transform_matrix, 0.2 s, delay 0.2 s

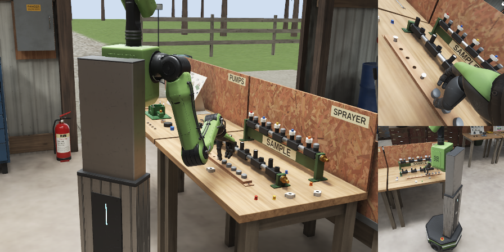R 435 -260 55, 0 0 -100, 94 -35 0, 34, tips 15 22 124, 24 72 125, 6 71 125, -10 40 66. Base. Camera -1433 -888 743, 88 39 -27, 40 -91 2
matrix: 0.354 0.935 0.000 0.435 0.935 -0.354 0.001 -0.260 0.001 -0.001 -1.000 0.055; gripper: 0.034; thumb: 0.015 0.022 0.124; index: 0.024 0.072 0.125; middle: 0.006 0.071 0.125; ring: -0.010 0.040 0.066
base: 0.000 0.000 0.000

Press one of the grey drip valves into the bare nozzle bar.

matrix: 0.338 0.941 0.000 0.439 0.941 -0.338 0.001 -0.259 0.001 -0.001 -1.000 0.037; gripper: 0.035; index: 0.024 0.071 0.125
